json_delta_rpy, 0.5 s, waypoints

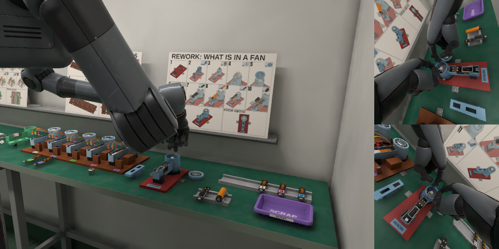R 443 66 111, -9 -11 -99, 66 74 -14, 0, tips 35 77 95, 29 110 120, 6 40 65, -13 38 60. L 406 176 111, -13 3 -99, -97 20 14, 0, tips 35 -77 94, 30 -110 120, 6 -40 65, -13 -38 59. Base. Camera 68 -716 418, 46 86 -23, 88 -47 2

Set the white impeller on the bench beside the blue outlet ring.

{"right": {"position": {"x": -0.4, "y": 0.2, "z": -27.7}, "thumb": {"thumb_x": 0.2, "thumb_y": -0.8, "thumb_z": -0.2}, "index": {"index_x": -0.4, "index_y": 0.1, "index_z": -0.1}, "middle": {"middle_x": 0.0, "middle_y": -0.6, "middle_z": 0.4}, "ring": {"ring_x": -0.1, "ring_y": 0.0, "ring_z": 0.1}}, "left": {"position": {"x": -0.3, "y": -0.1, "z": -27.7}, "thumb": {"thumb_x": 0.0, "thumb_y": 0.2, "thumb_z": 0.2}, "index": {"index_x": 0.0, "index_y": -0.5, "index_z": -0.5}, "middle": {"middle_x": 0.0, "middle_y": 0.0, "middle_z": -0.1}, "ring": {"ring_x": 0.3, "ring_y": 0.0, "ring_z": -0.1}}}
